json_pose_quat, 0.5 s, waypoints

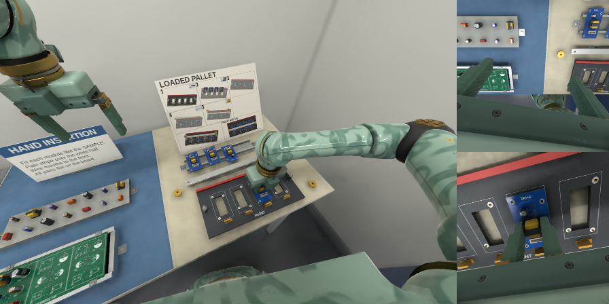R 372 -165 41, 1 0 -100, 20 -98 0, 23. L 456 242 288, 0 0 -100, 0 -100 0, 110. Base. Head -10 50. Camera 152 -14 522, 63 -11 -77, -17 -98 0
{"right": {"position": [0.372, -0.165, 0.041], "rotation": [0.000, -0.995, -0.100, -0.004], "gripper": 0.023}, "left": {"position": [0.456, 0.242, 0.288], "rotation": [0.000, -1.000, 0.000, 0.001], "gripper": 0.110}, "base": [0.000, 0.000, 0.000], "head": [-0.176, 0.874]}

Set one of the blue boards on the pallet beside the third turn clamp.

{"right": {"position": [0.373, -0.165, 0.033], "gripper": 0.000}, "left": {"position": [0.456, 0.243, 0.288]}}
